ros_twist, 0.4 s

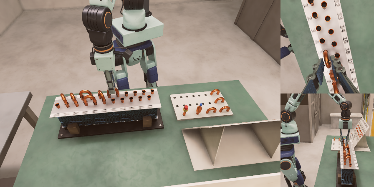R 417 -304 226, 0 1 -100, 92 -38 0, 21. Base. Camera 909 -430 713, -60 32 -73, 48 88 -1

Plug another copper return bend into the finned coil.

twist: {linear: {x: 0.002, y: 0.002, z: 0.038}, angular: {x: 0.00, y: 0.00, z: 0.00}}
gripper: {position: 0.021}
cmd_vel: {linear: {x: 0.000, y: 0.000}, angular: {z: 0.000}}
